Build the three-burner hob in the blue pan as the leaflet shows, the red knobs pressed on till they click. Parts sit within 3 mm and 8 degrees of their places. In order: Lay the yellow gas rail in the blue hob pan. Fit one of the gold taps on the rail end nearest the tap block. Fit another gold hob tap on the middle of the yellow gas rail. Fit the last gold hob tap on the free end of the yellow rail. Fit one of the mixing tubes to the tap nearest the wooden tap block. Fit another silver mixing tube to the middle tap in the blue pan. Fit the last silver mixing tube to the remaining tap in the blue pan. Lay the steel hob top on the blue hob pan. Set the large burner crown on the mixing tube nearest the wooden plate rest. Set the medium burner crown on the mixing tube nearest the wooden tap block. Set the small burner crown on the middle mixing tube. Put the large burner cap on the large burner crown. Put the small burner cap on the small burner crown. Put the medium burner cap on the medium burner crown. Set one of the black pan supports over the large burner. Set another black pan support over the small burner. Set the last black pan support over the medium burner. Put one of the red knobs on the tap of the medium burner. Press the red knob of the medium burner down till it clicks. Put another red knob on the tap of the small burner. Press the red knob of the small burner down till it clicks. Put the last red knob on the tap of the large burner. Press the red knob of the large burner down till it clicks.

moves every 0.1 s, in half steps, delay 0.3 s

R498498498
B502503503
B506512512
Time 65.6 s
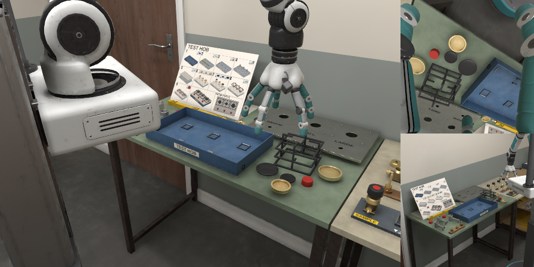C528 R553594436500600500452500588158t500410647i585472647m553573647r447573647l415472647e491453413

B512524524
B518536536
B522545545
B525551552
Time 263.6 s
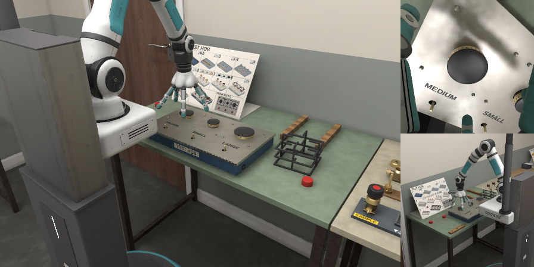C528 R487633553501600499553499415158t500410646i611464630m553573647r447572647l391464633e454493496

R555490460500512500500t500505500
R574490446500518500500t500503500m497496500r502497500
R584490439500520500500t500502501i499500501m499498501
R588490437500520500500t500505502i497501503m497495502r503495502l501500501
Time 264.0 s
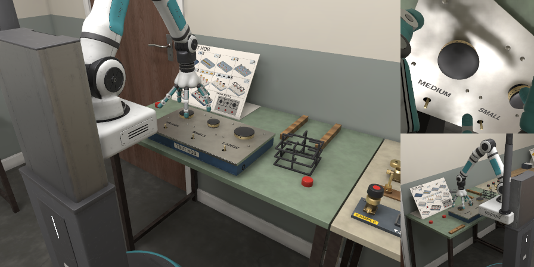C528 R491633550500600499550499413154t500416646i613463629m550569647r450569647l388464630e455492495

R588492437500520500500t500500499i501500500m499499500r501499500l498499497
R588492437500520498500t500499500i501500500m499499500r501499500l498499498
R588492437500520498500t500503501i497501503m497497501r503497501l500500499
R588492437500520500500t500499500i499500500m501501500r499501500l497499497
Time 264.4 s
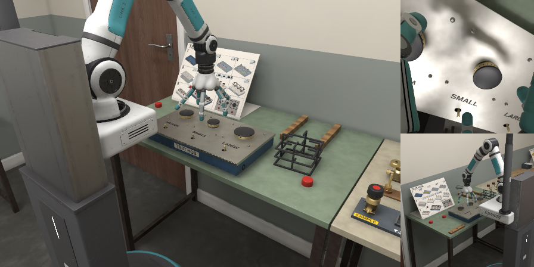C528 R510631538500600500536500407145t500420648i611464630m548565648r452565648l390464632e461492490

R588492437498520500500t500499499i501500499m501501499r499501499
R588492437498522498500i504499496l497499498
R586492437500522498500i503499498l497499498
R586492437500520498500i504499496l497499497
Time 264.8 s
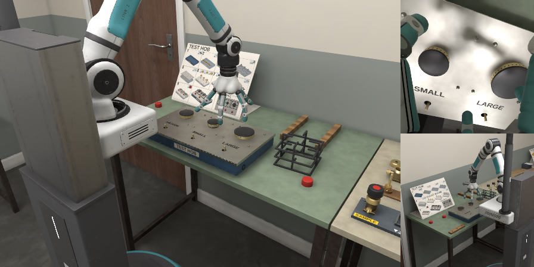C528 R530629524499600500522500402144t500420648i609464632m547564648r453565648l391465633e469494485

R586492437498520498500i502499498
R586492439498520498500
R586492439500520500500l497499497
R586492437500520500500l497499497
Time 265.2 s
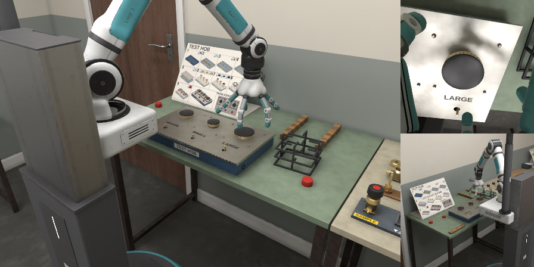C528 R549628511500600500506500400147t500419647i612464630m548565647r452566647l389464631e478497480

R586492437500520498500
R586492439500520498500
R586492439500520498500
R584492439498520498500
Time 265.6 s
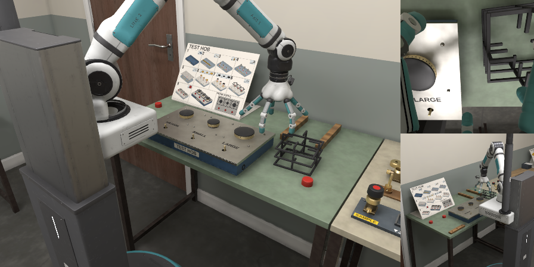C528 R568627497499600500490500400147t500418647i613463629m548566647r452566647l388464630e488503476

R568500450498516498500
R541516469500510498500
R518520487500506500500
hold
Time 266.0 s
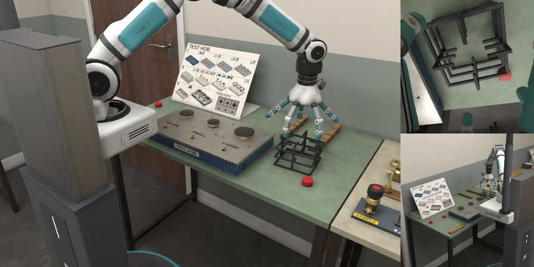C528 R587625484500600499476499403147t500418647i613463629m548566647r452566647l388464630e498511471

R498500500
hold
hold
hold
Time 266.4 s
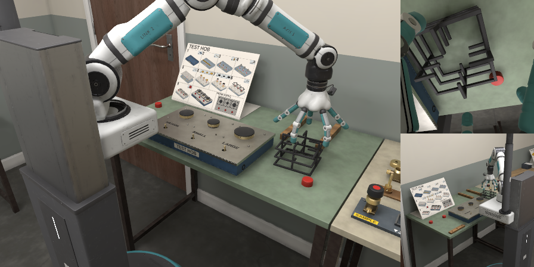C528 R591629482499600500472499404147t500418647i613463629m548566647r452566647l388464630e503517469

hold
R494496502
hold
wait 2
R498518500500500498500
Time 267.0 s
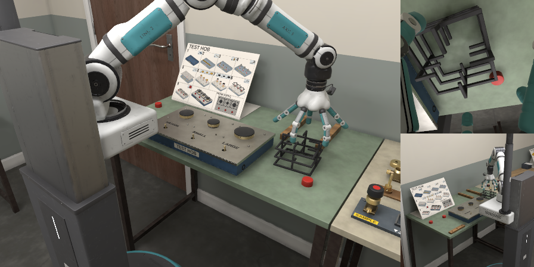C528 R591629482500600499472499404147t500418647i613463629m548566647r452566647l388464630e503517469

R500536500502498498500
R500542500
R500534498
R496520498
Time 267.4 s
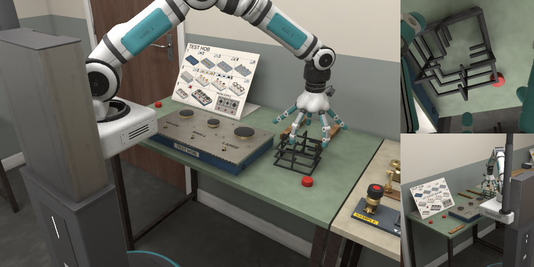C528 R591631482500600500472500404147t500418647i613463629m548566647r452566647l388464630e503517469

hold
hold
R498496500t500502500m499499500r501498500l499500499
Rt500506500m497496500r503496500
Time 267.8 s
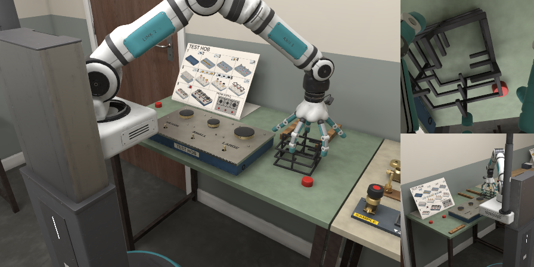C528 R591638482500600500473500404147t500418647i613463629m548566647r452566647l388464630e505520469

Rt500509500m495493500r505493500
R498498500t500510500m494492500r506492500
Rt500501500m494491500r507491500
Rt500496500m499500500r501498500
Rt500501501i499500501m500500501r501496501l499500499
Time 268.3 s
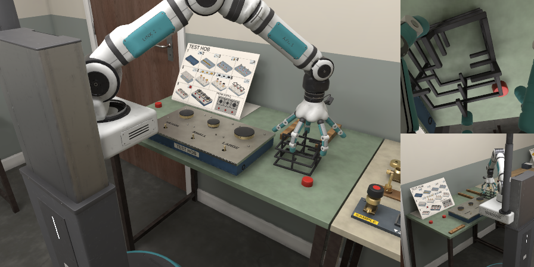C528 R591638482500600500473500404137t500424647i613463629m545562647r455562647l389464631e505520469

Rt500508502i496501504m498498501r501495502l502501501
Rt500510501i493503506m497496500r502495501l505502504
Rt500511501i493503506m496494500r505492501l506502505
Ri494502505m497495500r506490501l504501503
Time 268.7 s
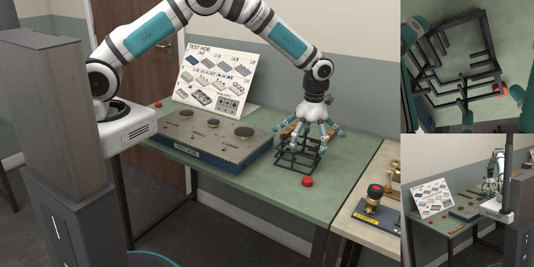C528 R591638482501600500473501404132t500422646i613463629m541557647r457560646l390464632e505520469

Ri494502505r506488500l502500501
Ri494502504l501500501
R496496500i495501504m499499500r505488501
R488482504500502500500
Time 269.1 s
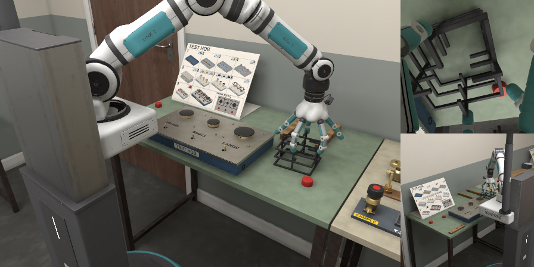C528 R591638482500600500473501404125t500426647i605466636m537551647r457561647l398467639e505520469

R476466511i496501502
R453466524498502500500i498501501
R431474534498504500500
R423478537500506500500i497501502l501500500
